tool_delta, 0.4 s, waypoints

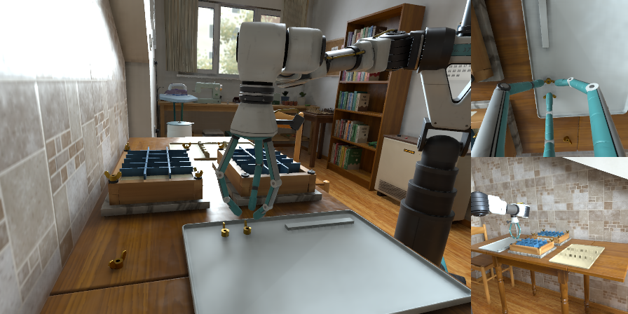R 37 231 479, 0 100 0, -32 0 -95, 27, tips 0 -20 200, 17 10 199, -17 10 199. Base. Camera 288, 1 26 97, 100 -5 0

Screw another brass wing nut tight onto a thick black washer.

R499498540499500493500t500500500i500500500m499500500 B500500500
